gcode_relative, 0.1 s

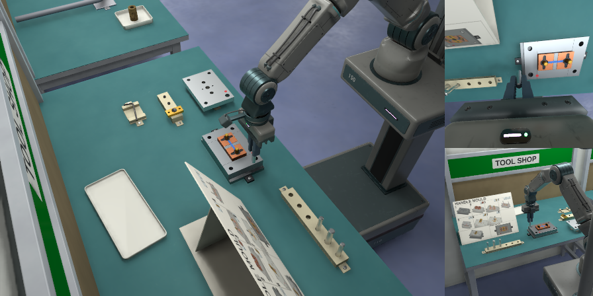R 639 107 131, 0 1 -100, 6 -100 -1, 11. Base. Camera 1003 726 943, -26 -61 -75, -91 41 -1

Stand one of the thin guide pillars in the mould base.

G91 G1 X8.0 Y-21.7 Z0.2 A0.0 B0.0 C0.0 S0.3
